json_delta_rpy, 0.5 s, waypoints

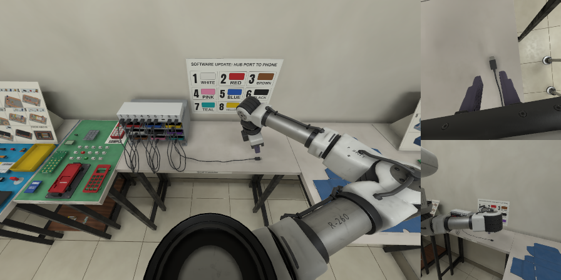R 667 -201 91, 4 -33 -94, -100 -6 -2, 30. Base. Head 0 49. Camera 248 0 614, 66 0 -75, 0 -100 0

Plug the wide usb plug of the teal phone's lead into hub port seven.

{"arm": {"position": {"x": -0.8, "y": -21.4, "z": -34.8}, "rotation": {"roll": 0.0, "pitch": -0.1, "yaw": -0.8}}, "head": {"pan": -0.1, "tilt": 0.0}}
